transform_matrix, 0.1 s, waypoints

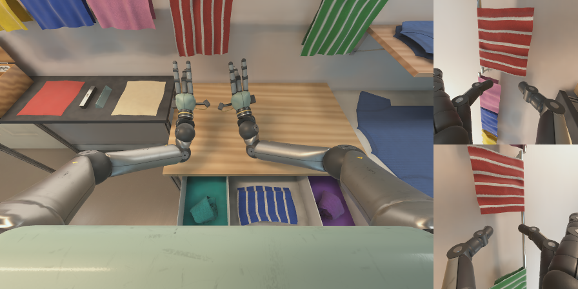R 719 -66 1041, 86 25 45, -47 0 88, 45, tips 0 -32 145, 23 103 129, 0 30 147, -23 102 129. L 716 123 1030, 93 0 38, 38 0 -93, 44, tips 0 32 145, 23 -102 129, 0 -30 147, -23 -102 129. Base. Head 0 57. Camera 128 1 1451, 53 0 -85, 0 -100 0
right matrix: -0.216 -0.466 0.858 0.719 0.969 0.005 0.246 -0.066 -0.119 0.885 0.450 1.041; gripper: 0.045; thumb: 0.000 -0.032 0.145; index: 0.023 0.103 0.129; middle: 0.000 0.030 0.147; ring: -0.023 0.102 0.129
left matrix: 0.001 0.378 0.926 0.716 -1.000 -0.003 0.002 0.123 0.003 -0.926 0.378 1.030; gripper: 0.044; thumb: 0.000 0.032 0.145; index: 0.023 -0.102 0.129; middle: 0.000 -0.030 0.147; ring: -0.023 -0.102 0.129
base: 0.000 0.000 0.000
head: 0.001 1.002

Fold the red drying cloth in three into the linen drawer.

right matrix: -0.217 -0.457 0.863 0.718 0.969 0.004 0.246 -0.067 -0.116 0.889 0.442 1.042; gripper: 0.044; thumb: 0.000 -0.031 0.145; ring: -0.023 0.102 0.130
left matrix: 0.002 0.374 0.928 0.715 -1.000 -0.005 0.004 0.123 0.006 -0.928 0.374 1.031; index: 0.023 -0.103 0.129; ring: -0.023 -0.103 0.129
base: 0.050 0.030 0.001
head: 0.001 1.000
